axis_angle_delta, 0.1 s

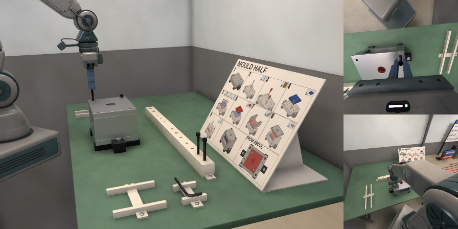R 306 -164 1033, 0 0 -100, 65 76 0, 12. Base. Camera -532 -1006 1263, 82 50 -29, 51 -86 -3

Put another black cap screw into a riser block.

position: 0.0 0.0 -2.4; gripper: 0.0
base: 0.0 0.0 0.0
